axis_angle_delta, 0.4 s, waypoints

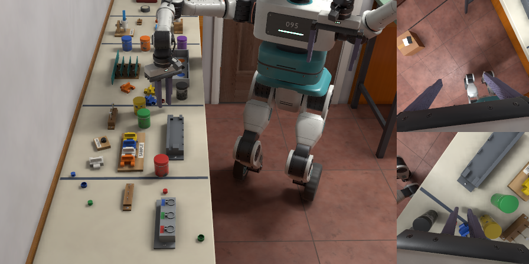R 546 -363 38, 0 -1 -100, 83 -56 1, 28. L 397 190 264, 0 0 -100, 0 -100 0, 128. Base. Camera 1831 309 1008, -73 -30 -61, -39 92 2

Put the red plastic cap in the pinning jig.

right position: -3.2 -1.8 -0.2; rotation: 0.06 0.12 0.99 3.4
left position: 0.0 0.0 0.0
base: 0.0 0.0 0.0
